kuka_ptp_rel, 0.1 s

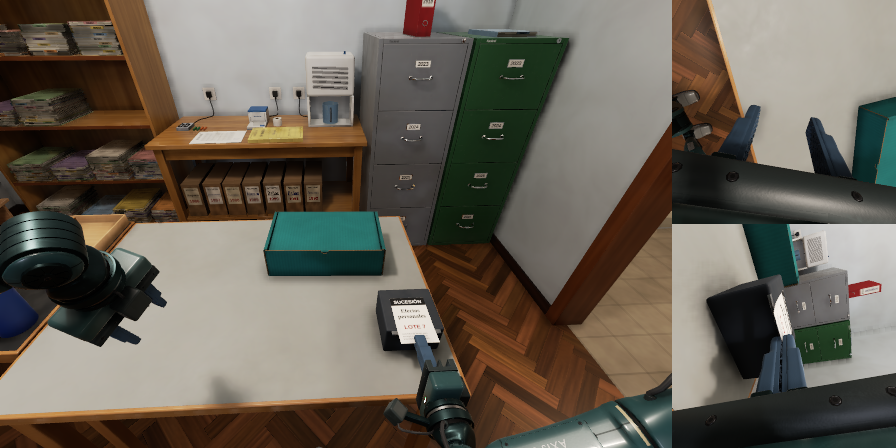R joints 50 44 -117 112 -49 -89 32, 434 -183 80, 100 0 -10, 10 -1 100, 0. L joints 87 70 -91 127 70 -80 -52, 419 281 208, 32 4 -95, 89 -37 29, 50. Torso joints 471. Base. Head -3 36. Camera 117 -4 595, 81 -4 -58, -5 -100 0

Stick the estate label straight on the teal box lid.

R: PTP_REL {A1 0.37, A2 0.50, A3 0.23, A4 1.12, A5 -0.22, A6 -0.27, A7 -0.74}
R: GRIP(0.3)
